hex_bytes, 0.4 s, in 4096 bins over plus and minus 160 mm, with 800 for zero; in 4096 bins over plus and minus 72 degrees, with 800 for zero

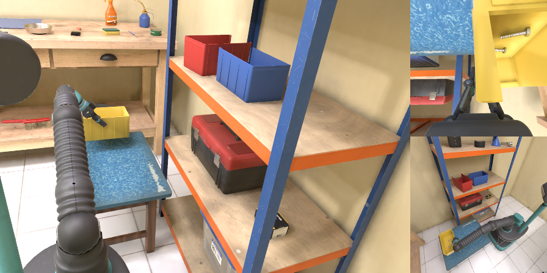R -440 753 1442, 63 73 26, -40 1 92, 3. Camera 1324, 5 47 88, 99 -11 0

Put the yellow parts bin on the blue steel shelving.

5525AF68D7E27FC7F0FFF
